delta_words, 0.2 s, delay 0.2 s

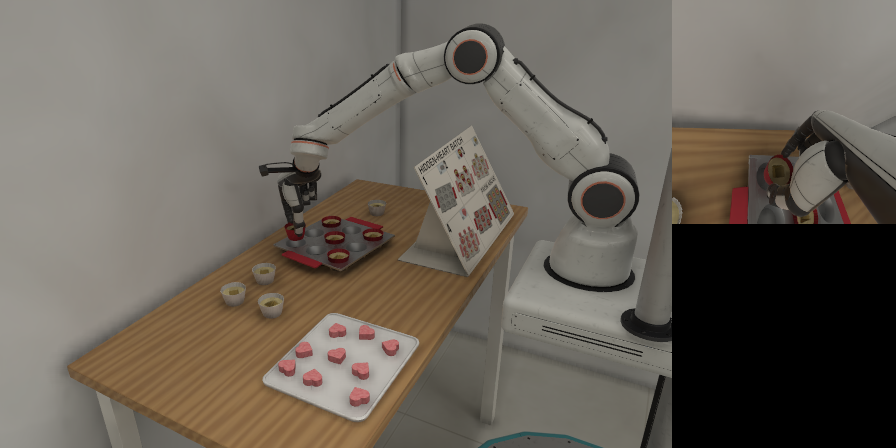R -138 603 1327, 0 100 0, -34 0 94, 33, tips 21 28 176, 21 103 178, 9 62 94, -14 59 84, -31 58 76. Base. Camera 1558, -2 42 91, 100 4 0

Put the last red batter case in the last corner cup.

R left 1 down 33 tipaway 0 close 15t501505499i500495499m500500500r500500500l501500500 B500500500
